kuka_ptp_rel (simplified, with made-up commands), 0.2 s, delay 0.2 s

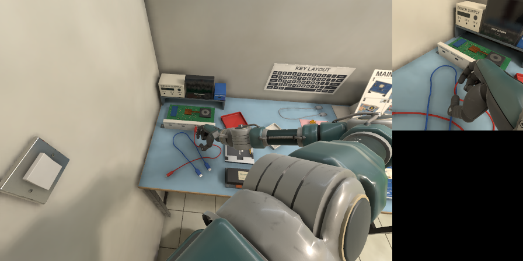R joints -41 67 -3 111 -2 -14 110, 388 -324 64, 27 50 -83, 90 -44 3, 15, tips 17 26 106, 17 68 108, 6 44 74, -10 40 66, -21 39 60. Torso joints 809. Base. Head -42 55. Camera 104 -54 719, 42 -38 -82, -67 -74 0

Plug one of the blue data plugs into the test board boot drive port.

PTP_REL {A1 0.05, A2 0.01, A3 -0.05, A4 -0.01, A5 0.00, A6 -0.01, A7 0.01}
GRIP(15.2)
